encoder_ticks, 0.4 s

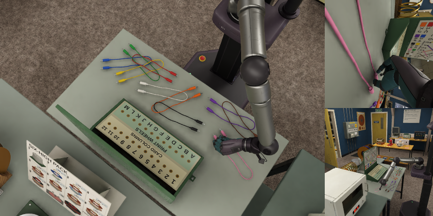R joints -33 84 24 60 101 -88 -95, 517 233 835, -24 -72 -65, 95 -31 0, 10, tips 15 29 125, 15 64 125, 6 44 74, -10 40 66, -21 39 59. Torso joints 791. Base. Camera 908 222 2192, -25 -20 -95, -61 80 -1
1669,3009,2322,2726,3196,1042,968,10,15,29,125,15,64,125,6,44,74,-10,40,66,-21,39,59,791,0,0,2048

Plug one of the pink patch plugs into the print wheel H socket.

1668,3018,2321,2718,3194,1044,969,10,15,29,125,15,65,126,6,43,73,-10,40,66,-21,39,59,791,0,0,2048
